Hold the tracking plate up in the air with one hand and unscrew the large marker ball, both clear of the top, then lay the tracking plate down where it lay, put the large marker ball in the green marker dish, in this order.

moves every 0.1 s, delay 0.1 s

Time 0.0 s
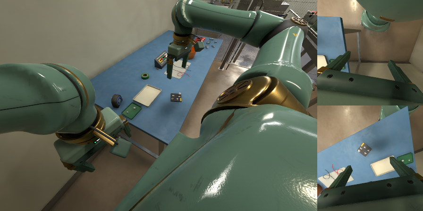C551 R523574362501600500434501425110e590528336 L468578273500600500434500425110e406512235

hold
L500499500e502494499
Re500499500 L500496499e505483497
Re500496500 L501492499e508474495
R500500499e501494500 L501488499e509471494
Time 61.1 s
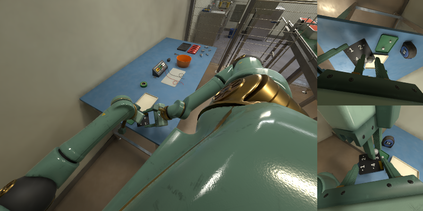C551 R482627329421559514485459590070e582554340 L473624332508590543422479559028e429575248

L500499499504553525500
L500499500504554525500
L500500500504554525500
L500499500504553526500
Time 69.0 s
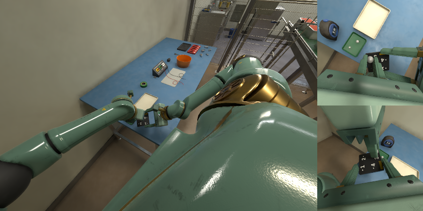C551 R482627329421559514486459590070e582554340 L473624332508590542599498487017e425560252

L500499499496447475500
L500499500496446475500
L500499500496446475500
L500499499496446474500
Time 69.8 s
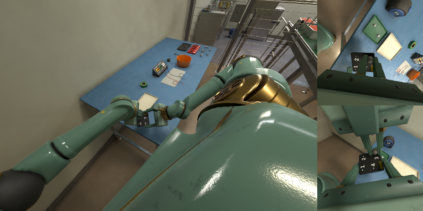C551 R482627329421559514485459590070e582554340 L473624332508590542494458591017e426569250

L500499500496446475500
R500500500500500500500 L500500499496447475500
L500499499496447475500
L501499499496446474500
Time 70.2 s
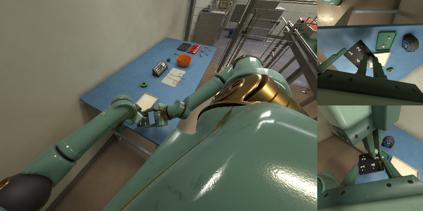C551 R482627329420559514485459590070e582554340 L473624332507590542420480557017e428573248

L501499499496446474500
L501499499496447475500
L501499499496447475500e507511496
L501499499497447474500
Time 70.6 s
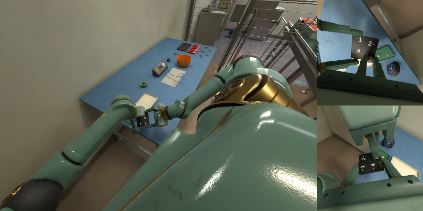C551 R482627329421559514485459590070e582554340 L473624332507590542403516482017e432579246

L500499499497450476500
L500500499498468485500
L500500499499488495500
hold
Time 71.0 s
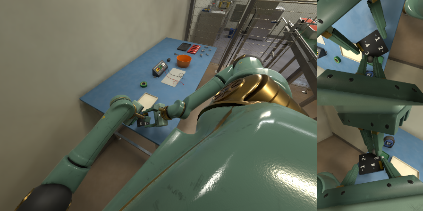C551 R482627329421559514485459590070e582554340 L473623332508590543443539428017e435584244

hold
R502502503500501500500 L499496499501504500500
R505506507500502500500 L498493498503509500500
R510508514499506502500 L495494501505519500500
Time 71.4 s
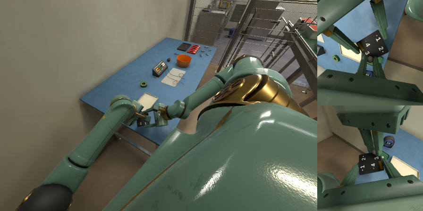C551 R482628329421559515486459590070e583554340 L472622332509590543442540429017e433584244

R515509520498511503500 L493497504507528501500
R517508521498516504500 L493500505510535503500
R517506521498519504500 L495502504511539504500
R516504519497520505500 L496503503511541506500
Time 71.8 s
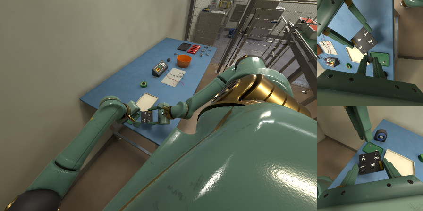C551 R487631336421557524500461592070e584554339 L470621333523586546420544458017e428583241

R515504517497520505500 L496503503512541507500
R514504516497520505500 L497503503512541509500
R513504515498520505500 L497504502512540511500
R512504514498520504500 L496504501513539513500
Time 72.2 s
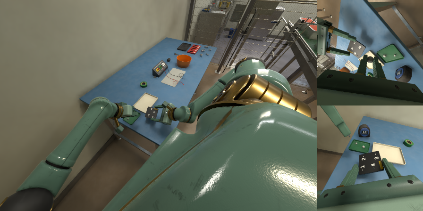C551 R494633344427552544529466589070e585556338 L469623334542581541409537518017e426581242

R513503514497520504500e495509500 L496504501513539515500
R513503513497520505500 L495505501513538516500
R513503513497520505500 L495505501512537518500
R513504512497521504500 L494505501513536520500
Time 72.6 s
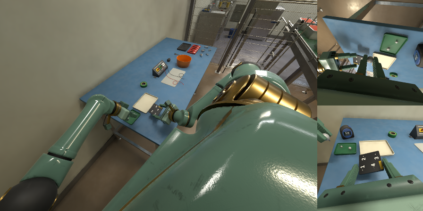C551 R500635351441549564559473576070e583561337 L467626335545584530434508575017e430576247

R513503512497521504500 L495505502513536521500
R514504512497520505500 L494506502513535522500
R514504512497520505500 L493505503513533523500
R514505512497520504500 L493505504514532525500
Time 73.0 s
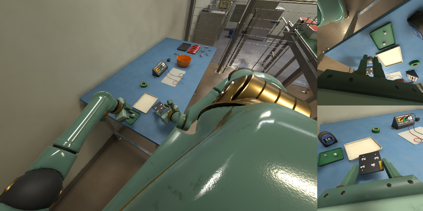C551 R505636356456549575578480559070e582565336 L465628336534590527476481595017e432574250

R514505512498520504500 L493506504514531526500
R514505511498520505500 L493506504514530527500
R515505511497520505500 L492505505515529528500
R516506513497520504500 L492504506515528529500
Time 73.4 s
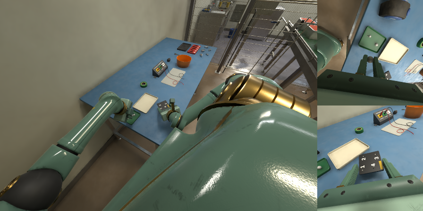C551 R512638361478550584594489531070e581572334 L461631338510592537537462585017e431574249

R517508513497520504500 L493505506515526530500
R519510514497520505500 L493505506515524531500
R519513515497518505500 L494505506515523532500
R516515513498513503500 L495506506514521531500
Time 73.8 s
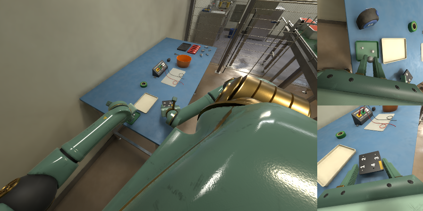C551 R518642367497552585600496506070e580575333 L458633341491584554576471558017e429575247

R512514509499509502500 L496507505513517527500
R507511505 L497508503510512520500
R503507502 L498508501507507513500
L499505500503503506500
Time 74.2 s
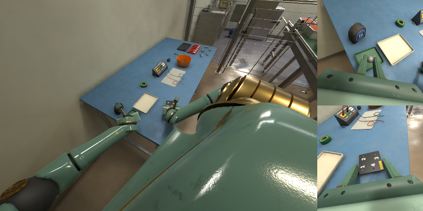C551 R524648371507554584600500492070e579577331 L456636343477564573595498532017e430578246

L500502500
hold
hold
R500500500500500500520
hold
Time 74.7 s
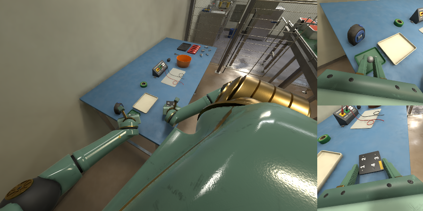C551 R524648371507554584600499492070e579578331 L456638343476562575595500531017e430579246

hold
L500500500500501500500
hold
hold
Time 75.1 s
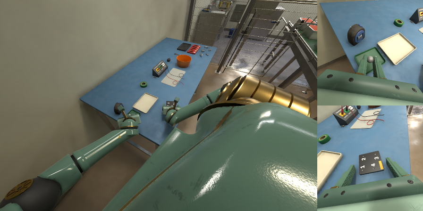C551 R524649371507554584600499492090e579578331 L456638343476562575595500530017e430578246

L500499499
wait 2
R500492499 L500504500
R500483500 L500508500
R502472501 L500513500
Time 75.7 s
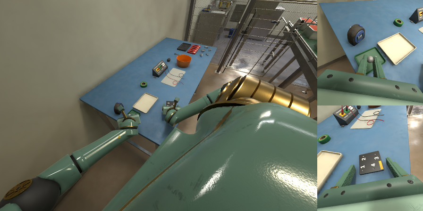C551 R524647371507554584600500492090e579577332 L456638343476562575595500530017e430579246

R505464503 L500517500
R511458506 L501516500
R514458508 L501513500
R514467508 L500508500
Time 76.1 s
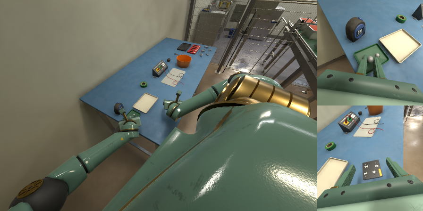C551 R526633372507554584600500492090e583566335 L456645343476562575595500530017e434581246

R511479506 L500506499
R506490504
hold
hold
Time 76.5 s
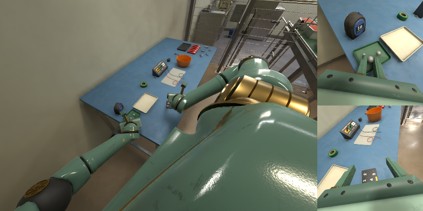C551 R530624375507554584600500492090e586554338 L456647343477562575595500530017e435582246

hold
L500499500500500500510
L500499500500500500508
hold
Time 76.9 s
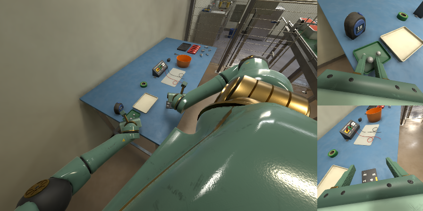C551 R530624375507554584600499492090e586554338 L456647343477562575595500530027e435582246

hold
L500499500
L500493499
L500484498e490492501
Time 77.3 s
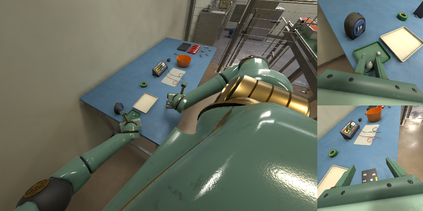C551 R530624375507554584600499492090e586554338 L456647343477562575595500530025e435582246

L501473495e483489500
L503465491e478489497
L506461482e475491493
L507461476e476493491
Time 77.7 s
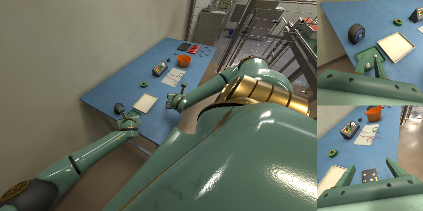C551 R530624375507554584600499492090e586554338 L457635340477562575595500530025e429578245

L507469478501499500500e483496492
L505481485
L503491492
hold
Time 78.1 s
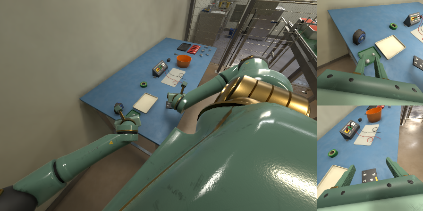C551 R530624375507554584600499492090e586554338 L460624332476562575595500530025e420576242

hold
hold
hold
hold
